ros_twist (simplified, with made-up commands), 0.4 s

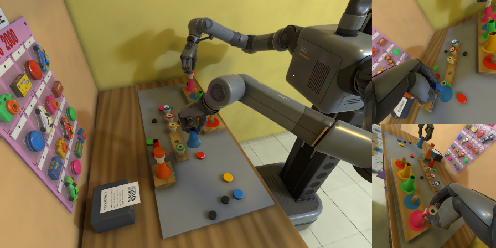R 528 -368 155, -3 2 -100, 67 74 -1, 25, tips 16 27 123, 25 68 124, 6 69 124, -14 43 56. L 609 123 170, 0 0 -100, -77 64 0, 16, tips 17 -31 123, 25 -62 125, 6 -63 124, -14 -43 56. Base. Camera 702 615 626, -10 -75 -65, -99 16 -3

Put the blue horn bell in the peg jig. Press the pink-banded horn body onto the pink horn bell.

right_twist: {linear: {x: 0.000, y: -0.001, z: -0.011}, angular: {x: 0.00, y: 0.00, z: 0.00}}
right_gripper: {position: 0.010}
right_thumb: {thumb_x: 0.000, thumb_y: 0.000, thumb_z: 0.000}
right_index: {index_x: 0.000, index_y: 0.000, index_z: 0.000}
right_middle: {middle_x: 0.000, middle_y: 0.000, middle_z: 0.000}
right_ring: {ring_x: 0.000, ring_y: 0.000, ring_z: 0.000}
left_twist: {linear: {x: 0.000, y: 0.000, z: 0.000}, angular: {x: 0.00, y: 0.00, z: 0.00}}
left_gripper: {position: 0.001}
left_thumb: {thumb_x: 0.000, thumb_y: 0.007, thumb_z: 0.004}
left_index: {index_x: 0.000, index_y: -0.003, index_z: 0.000}
left_middle: {middle_x: 0.000, middle_y: -0.003, middle_z: -0.001}
left_ring: {ring_x: 0.000, ring_y: 0.000, ring_z: 0.000}
cmd_vel: {linear: {x: 0.000, y: 0.000}, angular: {z: 0.000}}
